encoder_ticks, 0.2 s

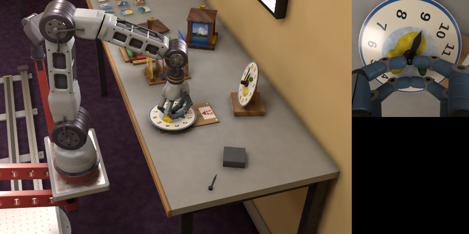R joints 18 -3 116 0 67 -36, 661 -114 37, -1 0 -100, 95 32 0, 7, tips 18 -12 130, 18 11 131, -18 6 130, -18 -6 130. Torso joints 94. Camera 249 -1426 1132, 23 74 -63, 96 -29 1
2250,2009,3373,2048,2814,1634,7,18,-12,130,18,11,131,-18,6,130,-18,-6,130,94

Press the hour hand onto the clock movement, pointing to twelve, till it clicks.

2252,2006,3377,2048,2813,1721,0,18,-4,126,18,-3,122,-18,-6,123,-18,5,122,94
